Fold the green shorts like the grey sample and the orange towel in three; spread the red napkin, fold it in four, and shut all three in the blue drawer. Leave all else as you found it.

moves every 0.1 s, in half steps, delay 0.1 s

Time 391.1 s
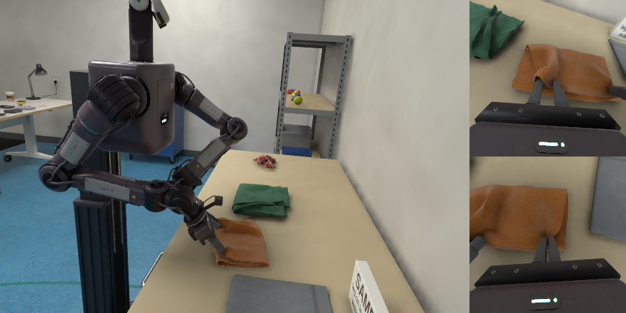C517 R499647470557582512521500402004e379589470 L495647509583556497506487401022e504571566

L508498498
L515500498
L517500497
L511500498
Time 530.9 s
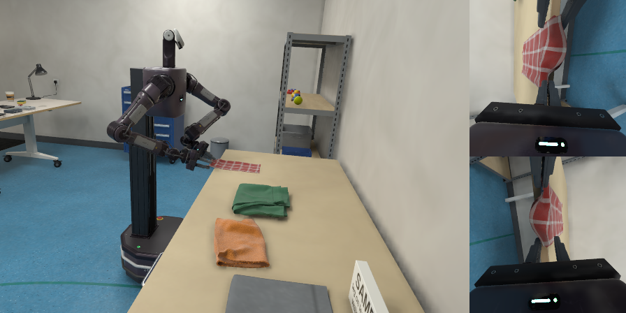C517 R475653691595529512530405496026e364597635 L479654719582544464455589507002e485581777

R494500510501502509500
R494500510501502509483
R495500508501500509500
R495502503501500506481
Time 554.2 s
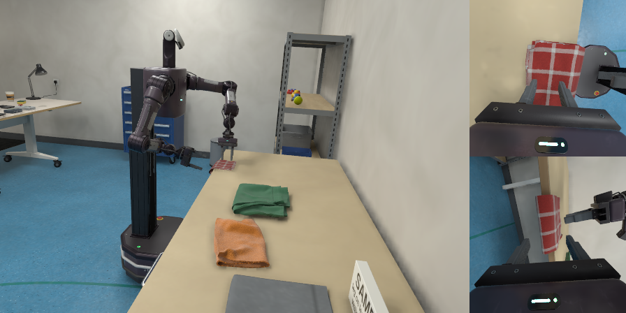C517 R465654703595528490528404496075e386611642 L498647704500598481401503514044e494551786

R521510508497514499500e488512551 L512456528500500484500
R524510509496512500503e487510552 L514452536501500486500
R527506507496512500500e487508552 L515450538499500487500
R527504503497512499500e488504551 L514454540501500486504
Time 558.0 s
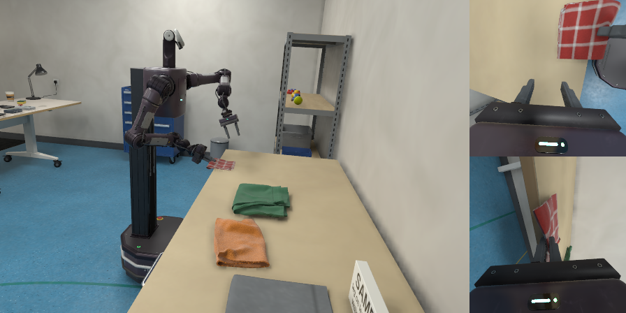C517 R481653705590536475536407495005e375612665 L507619735536591481409538513055e484534818

R495502499
hold
hold
hold
hold
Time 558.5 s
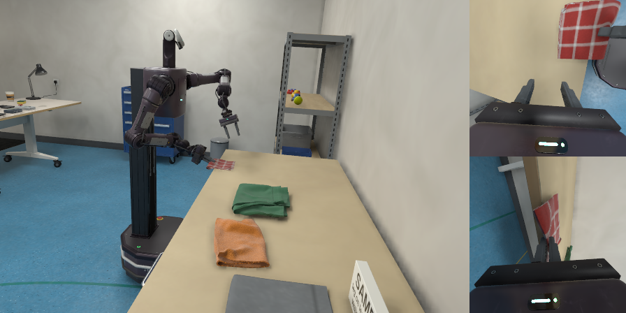C517 R480653705590536475536407495005e375612665 L507619735536591480409538513055e484534818

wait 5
R498500497
hold
hold
hold
R502480496503494501500
R507460491504488500500
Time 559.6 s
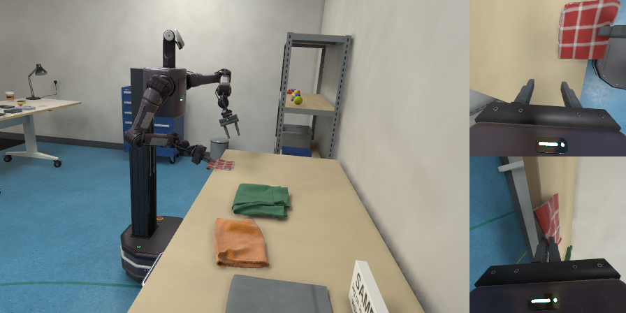C517 R480653704590536475536407495005e375612664 L507619735536591481409538513055e484534818

R509456488506486499500
R510458485506486499500
R511460484504488500500
R513464483503490501500
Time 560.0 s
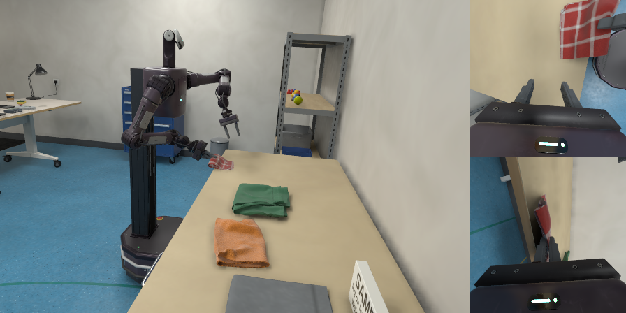C517 R482645702592537485536407495005e374610654 L507619734536591480409538513055e484534818

R514466480504492502500
R515466477504494502500
R516468476504494502500
R516468476504492502500
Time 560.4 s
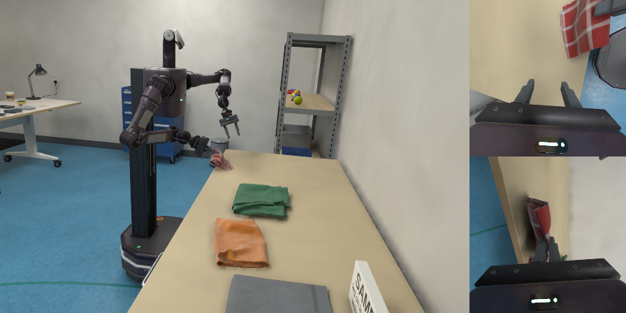C517 R486637698592539492539408494005e375608646 L507619734536591481409538513055e484534818

R518470475503492501500
R517472474504494502500
R516474472504496507500
R515478470502498511500
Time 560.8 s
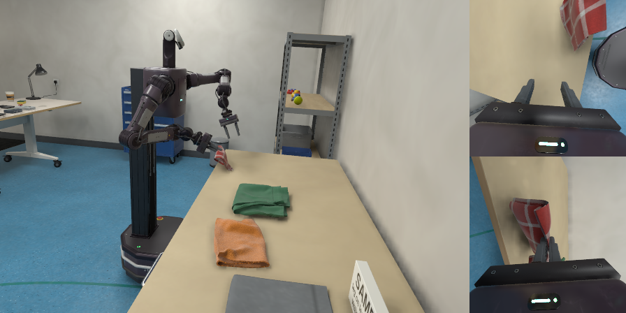C517 R490631692591541498541409494005e377606637 L507619734536591481409538513055e484534818

R514480469501500513500
R513480467502500515500
R513480467504500514500e525486464
R514482464503500512500e534478452
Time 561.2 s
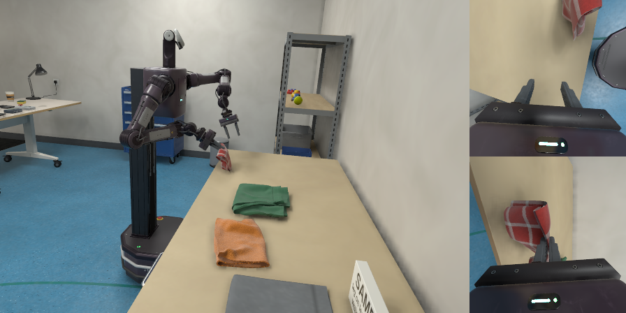C517 R493626685587550500550414493005e381604631 L507619734536591481409538513055e484534818

R515482463501500513500e530472448
R515482463501500513500
R512484465503500512500
R510488469502500511500
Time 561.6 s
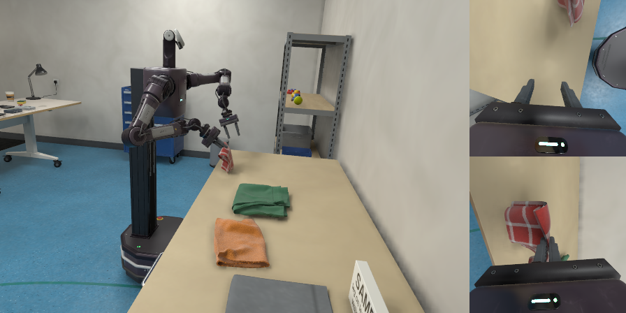C517 R497622677581559500558419492005e386598621 L507619734536591481409538513055e484534818

R505492476501500509500e485496502
R498496489e490504506
Re496504505
R498500504
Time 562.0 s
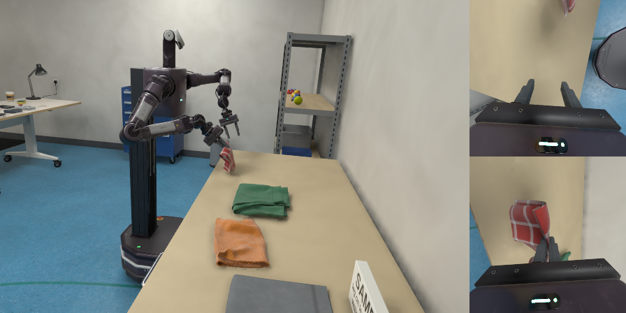C517 R499621671577563501563423491005e383595618 L507619734536591481409538513055e484534818

hold
hold
hold
hold
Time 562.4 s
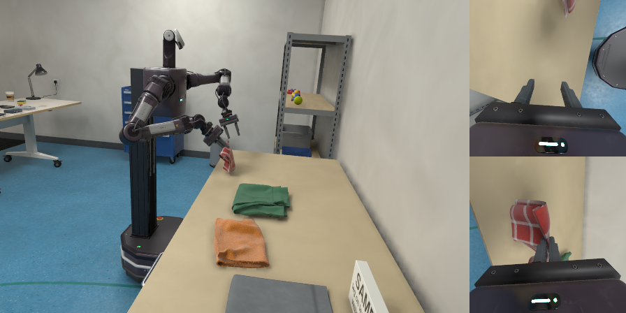C517 R499621671577563501563423491005e383595618 L507619734536591481409538513055e484534818

hold
hold
hold
hold
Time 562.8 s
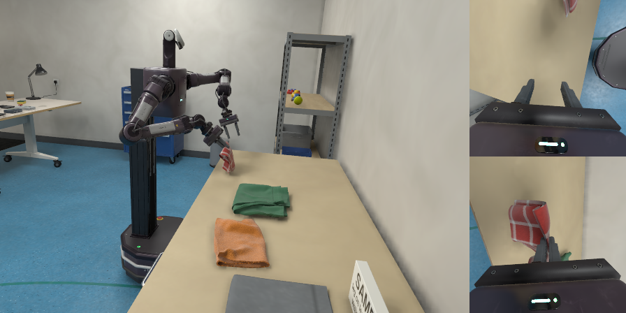C517 R499621671577563501563423491005e383595618 L507619734536591481409538513055e484534818

hold
hold
hold
hold
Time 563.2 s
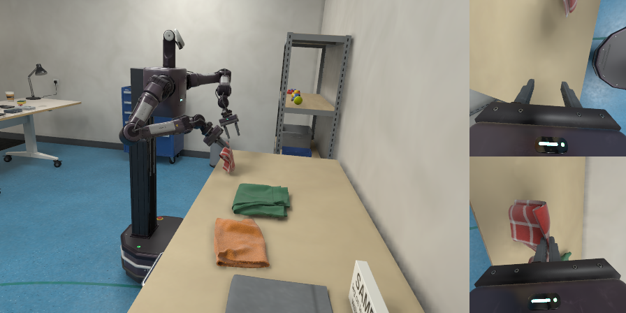C517 R499621671577563501563423491005e383595618 L507619734536591481409538513055e484534818

hold
B499497500
B499494500
B498490500
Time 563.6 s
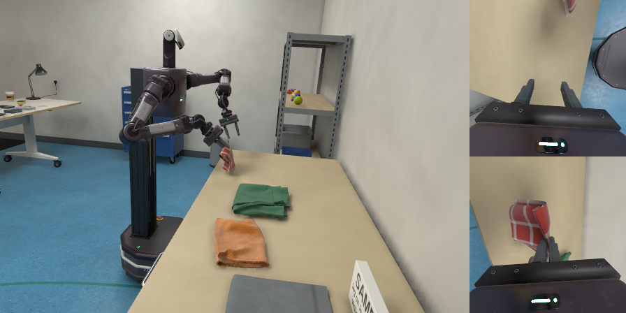C517 R499621671577563501563423491005e383595618 L507619734535591480409538513055e484534818

B497486500
B496482500
B495478500
B494474500
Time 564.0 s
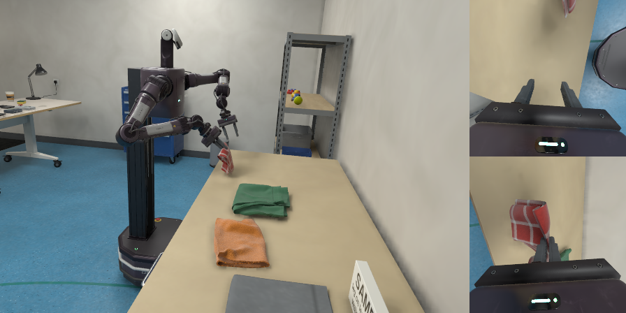C517 R496621665577563501563423491005e381595612 L505619727535591480409538513055e482534812

R497500499 B494471500
B493468500
B492465499
B491461499
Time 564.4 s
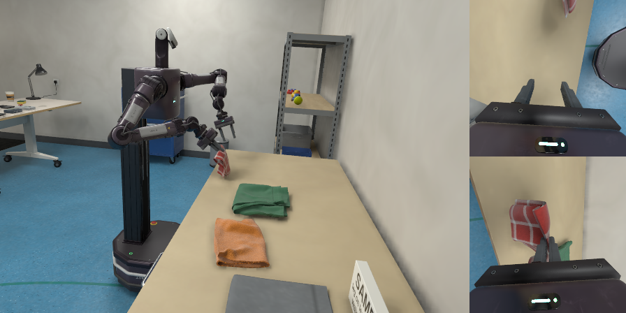C517 R492621651577563501563423491005e377595600 L500619714535591480409538513055e477534800

B491458500
B490455500
B490452500
B489450500
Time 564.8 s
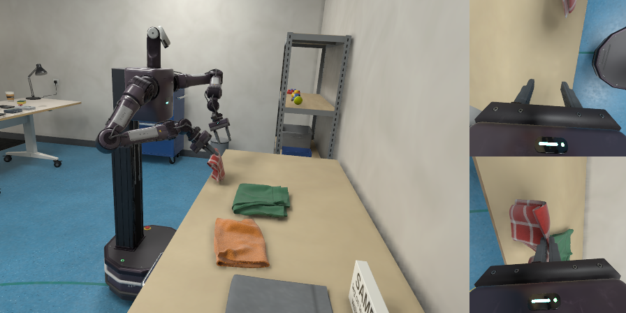C517 R485621633577563501563423491005e370595582 L493619695535591480409538513055e471534782

B489447500
B488445499
B487442499
B487441500
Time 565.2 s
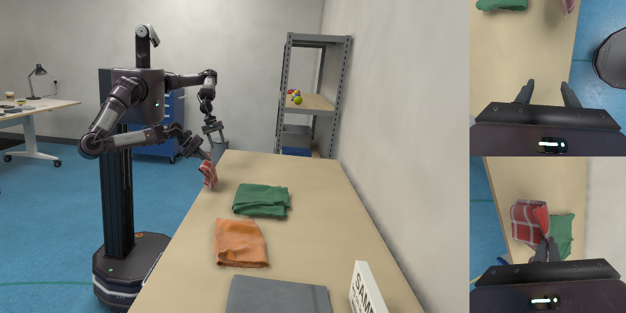C517 R477621609577563501563423491005e362595559 L485619672535591480409538513055e463534759

B486438500
B486437500
B486435500
B486434500
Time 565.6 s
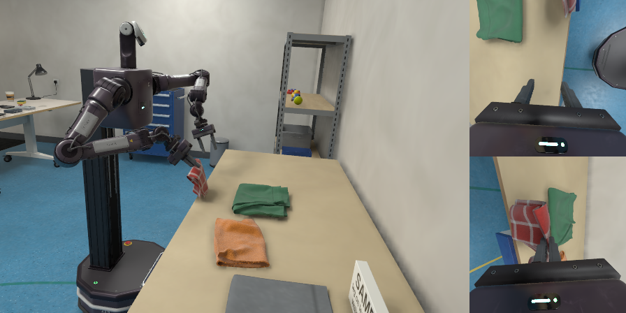C517 R467621582577563501563423491005e352595533 L475619645536591480409538513055e453534733

B485433499
B485433499
B485432500
B485432500
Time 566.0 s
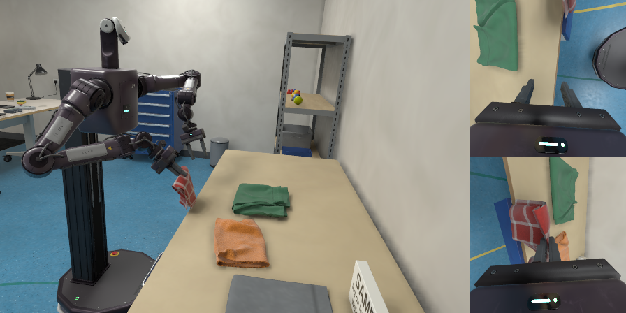C517 R456621553577563501563423491005e341595504 L464619616535591480409538514055e443534704

B485432499
B485431499
B485431500
B485432500
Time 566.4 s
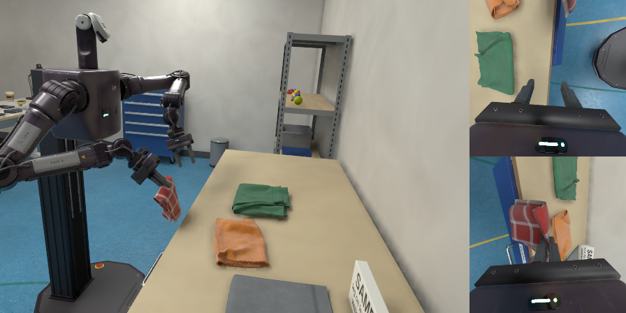C517 R445621523577563500563423491005e330595475 L453619586535591480409538514055e432534674

B485434500
B486434500
B486435500
B486436499
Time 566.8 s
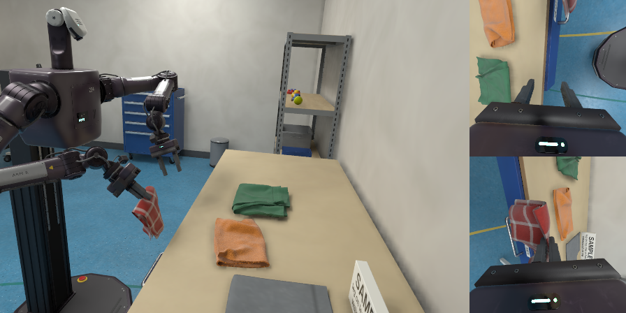C517 R434621495577563500563423491005e320595446 L443619558535591480409538514055e421534645

B486438499
B487439500
B487442500
B487444500
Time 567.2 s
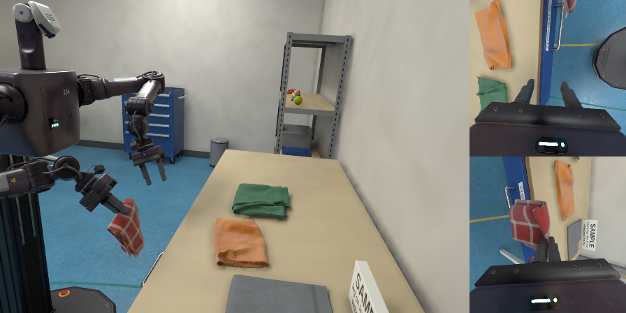C517 R424621468577563500563423491005e310595419 L433619531535591480409538514055e412534618

B488446500
B489448500
B490451499
B490454499
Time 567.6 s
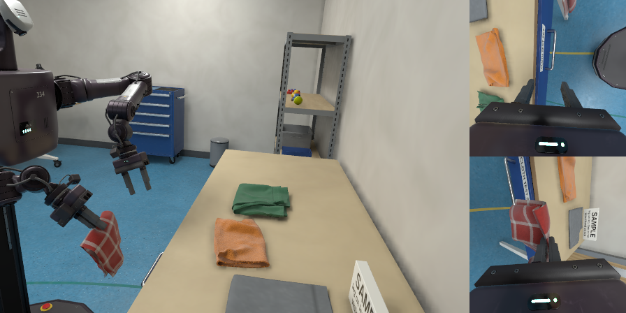C517 R416621445577563500563423491005e301595396 L424619508535591480409538514055e403534595

B490457500
B491460500
B492463500
B493467500
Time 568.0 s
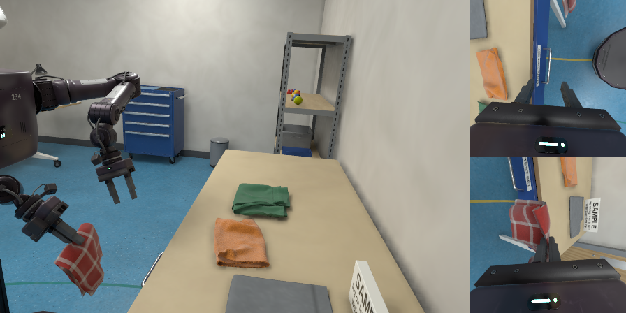C517 R409621426577563500563423490005e294595377 L417619489535591480409538514055e396534576

B493470500
B494473500
B495477500
B496481500
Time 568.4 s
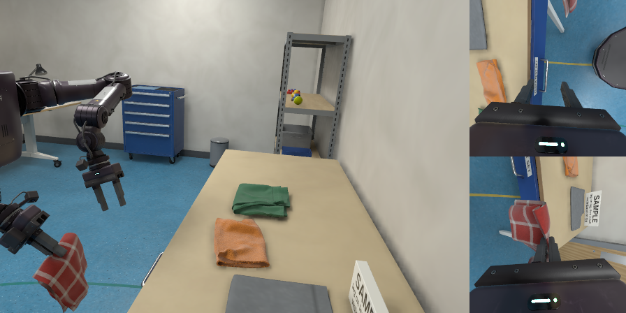C517 R404621414577563500563423490005e289595363 L413619477535591480409538514055e391534562

B497485500
B497488500
B498492500
B499496500
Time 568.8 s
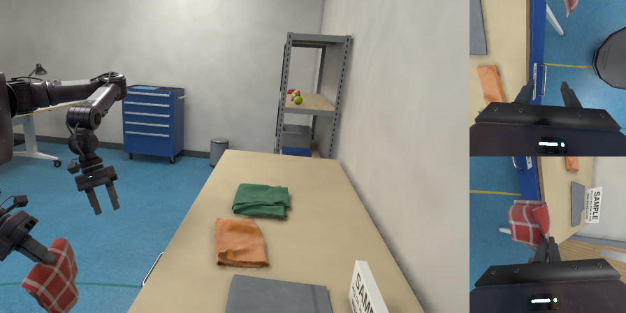C517 R402621408577563500563423490005e286595357 L411619471535591480409538514055e388534556

hold
hold
hold
hold
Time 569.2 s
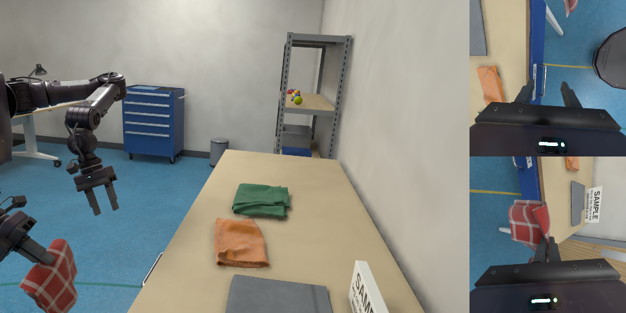C517 R402621408577563500563423491005e286595356 L411619470535591480409538514055e388534555

hold
hold
hold
hold
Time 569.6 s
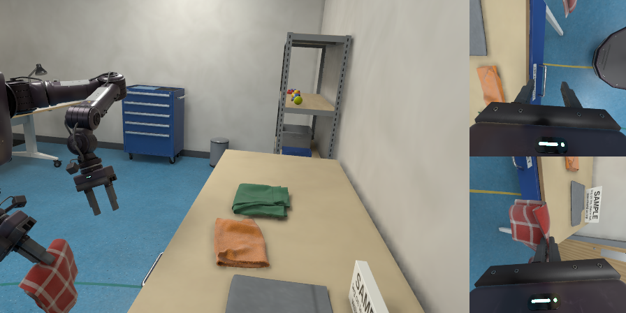C517 R402621408577563500563423490005e286595356 L410619470535591480409538514055e388534555

hold
hold
hold
hold
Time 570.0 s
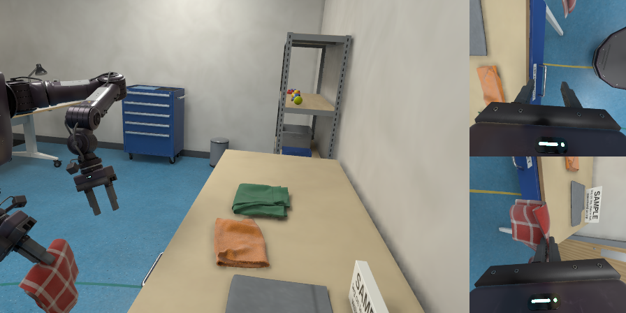C517 R402621408577563500563423490005e286595356 L411619470535591480409538514055e388534555

hold
hold
L513528518503498489500
L526558533507494480497
L529568538507492477500
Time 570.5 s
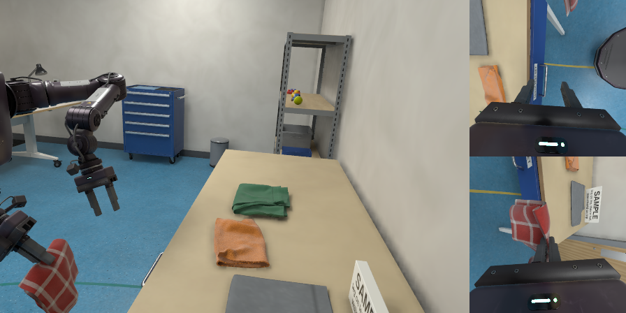C517 R402621407577563500563423490005e286595356 L412622472539590481410541514055e388535555

L528568537506494475500
L523568535506494475500e501536502
L518570534505494476497e501530497
L513570527501496478500e496534505
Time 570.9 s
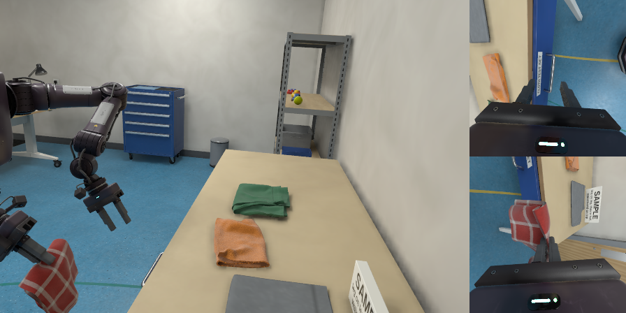C517 R402621408577563500563423490005e286595356 L418638480555583489418556512052e388544555

L512570525499498479500e492536507
L511572526497500479500e505520485
L511574526496500477500e518520464
L512570521497500479500e512546465
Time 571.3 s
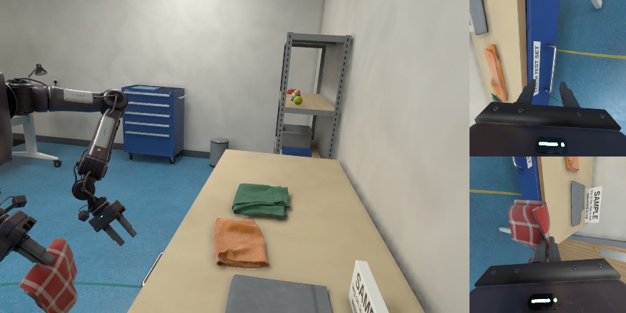C517 R402621408577563500563423491005e286595355 L421654486568573490428568510049e388551555

L509566516496502481497e493578483
Re498506508 L503546512496502486500e487568494
L500518507e492534495
hold
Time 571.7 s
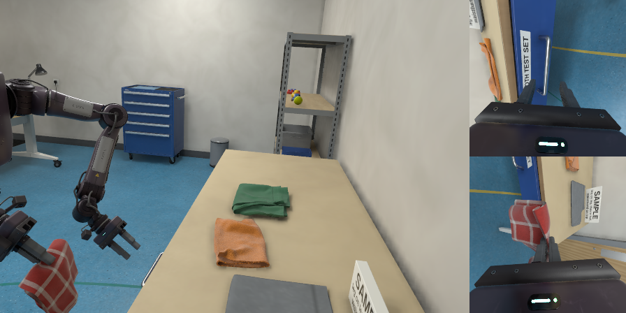C517 R402621408577563500563423491005e286595355 L424668490577563489438578509049e388563550

hold
hold
hold
hold
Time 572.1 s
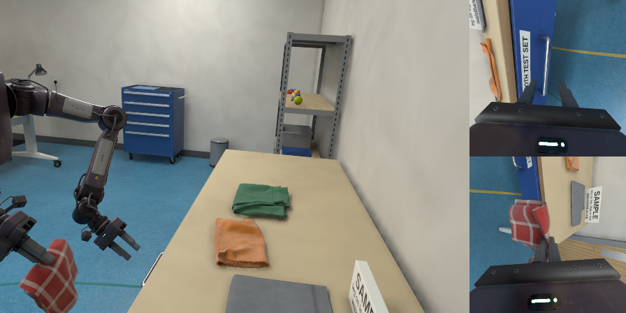C517 R402621408577563500563423490005e286595356 L424668490577562489438578509046e388564550

hold
hold
hold
hold
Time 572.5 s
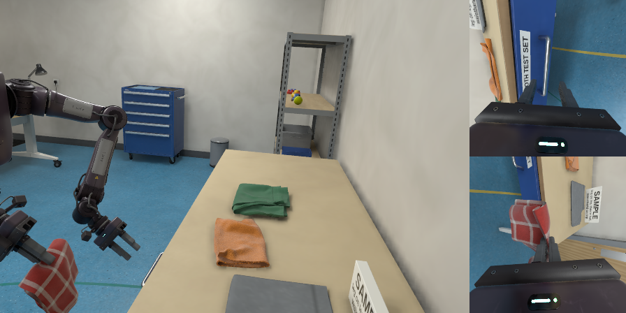C517 R402621408577563500563423490005e286595356 L424668490577562489438578509046e388564550

hold
hold
hold
Le488514514
L497500499e472532531
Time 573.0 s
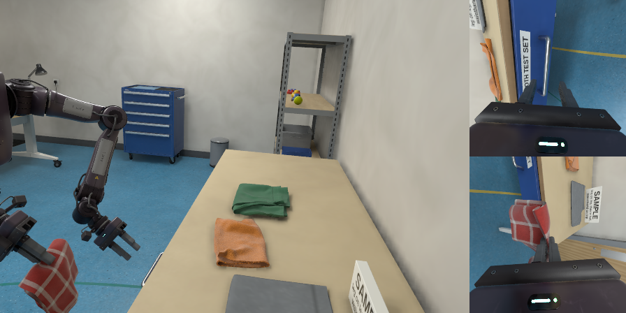C517 R402621408577563500563423490005e286595356 L424668490577562489438578509046e388564550

Le462540538
Le459540536
Le456538533
L498498501e456538528
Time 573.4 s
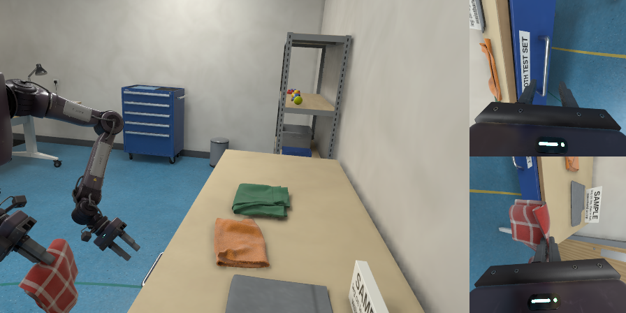C517 R402621408577563500563423491005e286595356 L424669490577563489438578509046e380572558

L498498501499500498500e457536525
Le455536522
Le453536518
Le455534515
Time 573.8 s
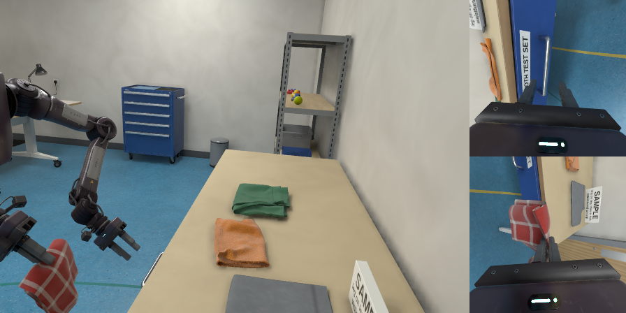C517 R402621408577563500563423491005e286595356 L424668490577562489438578509046e370580564

Le456532512
Le454532509
Le452532505
Le451532503
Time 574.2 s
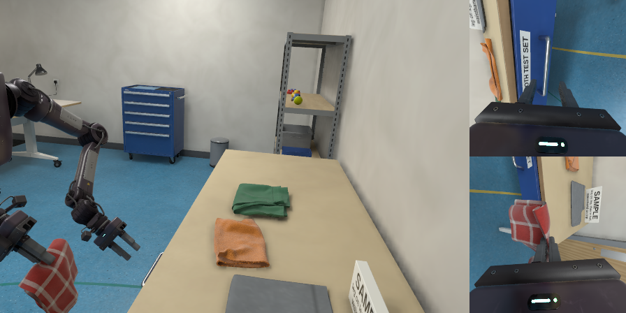C517 R402621408577563500563423490005e286595356 L424668490577562488438578509046e360587566

Le452532501
Le455528499
hold
L500498500
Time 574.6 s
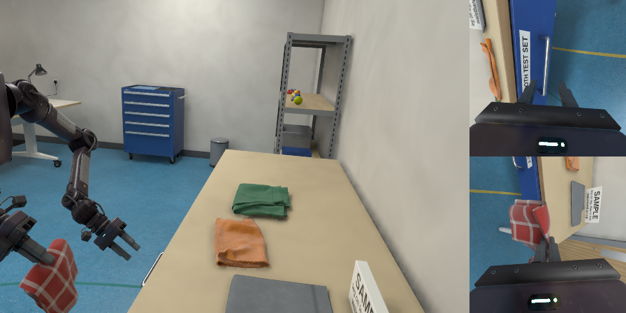C517 R402621408577563500563423491005e286595356 L424669490577562489438578509046e349594567

hold
hold
hold
L512508500500500500497
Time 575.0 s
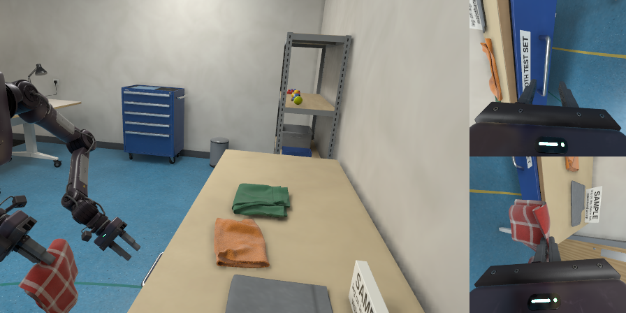C517 R402621408577563500563423490005e286595356 L424669490577562488438578509046e349594567

L528516500
L533520501
L532518500500500500492
L530518499
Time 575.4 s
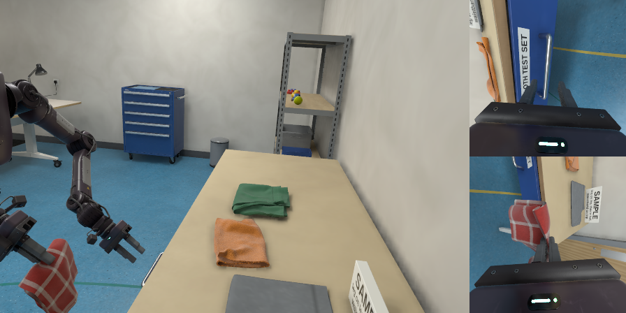C517 R402621408577563500563423491005e286595356 L429672490577562489438578509043e350595565

L527518498
L524518497
L525518499
L526518496
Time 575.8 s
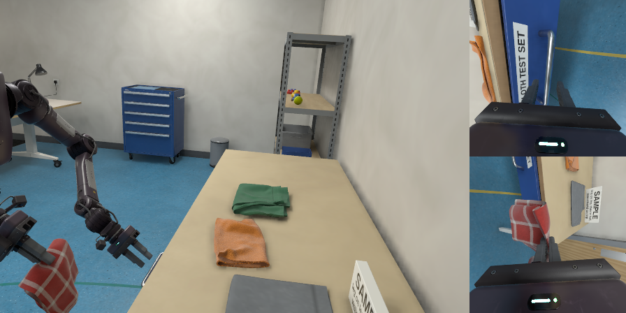C517 R402621408577563500563423490005e286595356 L436676490577562489438578509037e352597561

L524518497502500499497
L521518497502500499497
L519518496
L511510498
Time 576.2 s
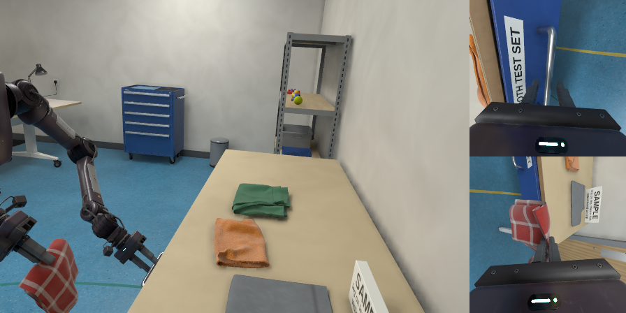C517 R402621408577563500563423490005e286595356 L441681489578562489439578509037e354600556

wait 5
L498498501500500500466
hold
hold
hold
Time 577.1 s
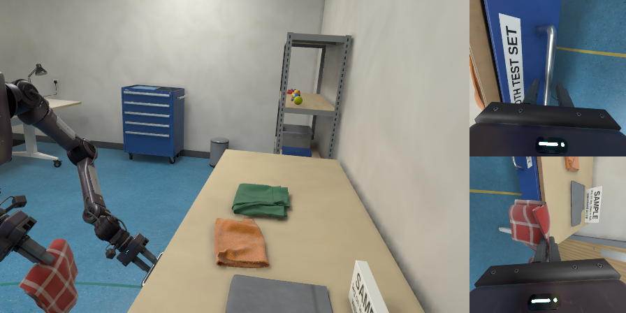C517 R402621408577563500563423491005e286595356 L443682489578562489439578509034e355600555

hold
hold
hold
hold
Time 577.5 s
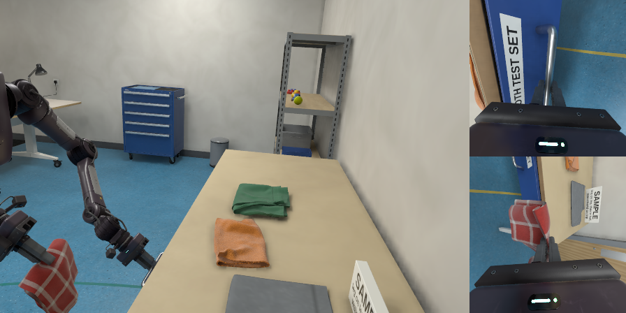C517 R402621408577563500563423490005e286595356 L443682489578562489439578509014e355600555

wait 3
L496500500
L491500501
L485500502
L478500502
L470500504
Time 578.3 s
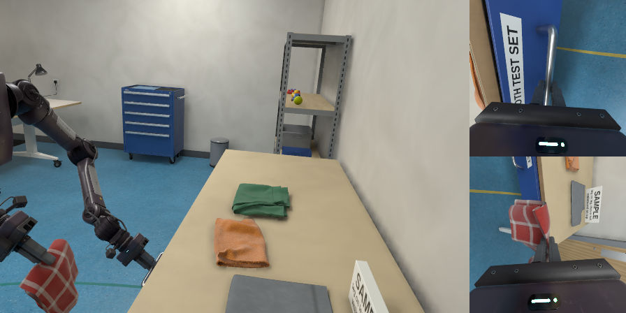C517 R402621407577564500563423490005e286595356 L443682489578562489439579508014e355600555

L461500504
L455500506
L452500505501502502500
L450500506
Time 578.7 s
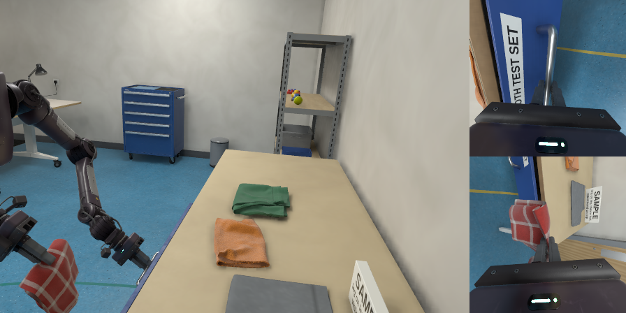C517 R402621408577563500563423490005e286595355 L438682489578561489439579508014e353600557

L448500507
L447500508
L442500508
L441500509
